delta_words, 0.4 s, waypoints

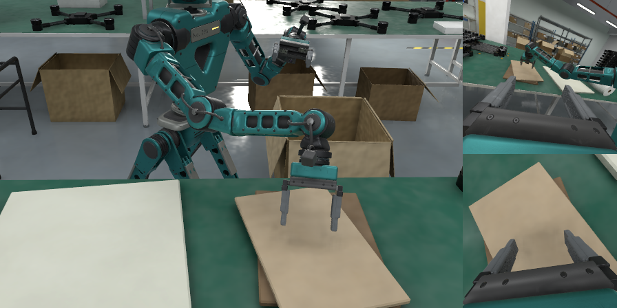R 171 567 697, -9 85 -52, -99 0 16, 94. L 191 391 1269, -18 7 -98, -98 -13 17, 94. Camera 635, 1 50 87, 100 -1 0

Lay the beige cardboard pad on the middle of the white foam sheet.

R down 25 tipaway 0 L right 0
